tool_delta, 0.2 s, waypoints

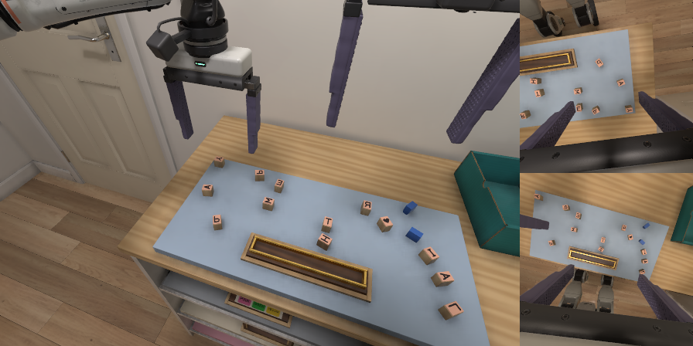R 157 170 255, 0 100 0, 97 0 -23, 128. L -79 304 400, 0 100 -1, -95 0 33, 128. Base. Camera 511, 0 71 71, 100 0 0

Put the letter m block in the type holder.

R501506506500500500460 L499498502501501499460 B500500500
